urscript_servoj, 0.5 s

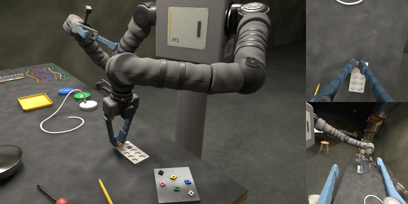R joints -3 36 35 132 -91 98 -92, 358 -243 288, 31 94 -14, 88 -22 43, 124. L joints 70 17 -74 80 -135 106 -82, 562 1 32, -6 -21 -98, -96 29 0, 10. Camera 1063 463 457, -77 -50 -40, -55 84 0
servoj([-0.0450, 0.6359, 0.6138, 2.3118, -1.5812, 1.7176, -1.6114]) # right
rq_move(0) # right
servoj([1.2182, 0.3009, -1.2832, 1.3914, -2.3563, 1.8510, -1.4261]) # left
rq_move(234) # left

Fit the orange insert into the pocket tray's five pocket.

servoj([1.2800, 0.2314, -1.3942, 1.3579, -2.4419, 1.9062, -1.3635]) # left
rq_move(243) # left
